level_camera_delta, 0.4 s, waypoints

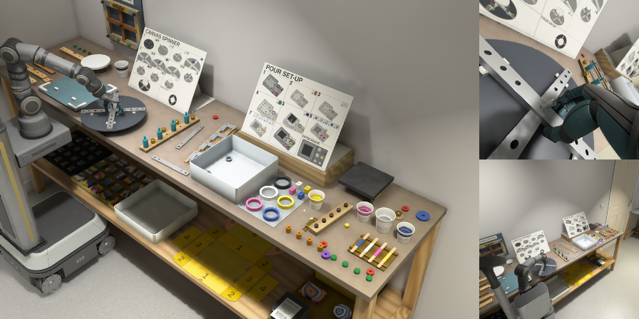R -571 1344 2094, -9 100 -1, 99 9 6, 29, tips 13 18 105, 21 61 105, 5 58 105. Base. Camera 2248, 0 61 79, 100 1 0

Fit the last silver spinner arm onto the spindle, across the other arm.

R496508500500500503494t500500499i500495500m500492500
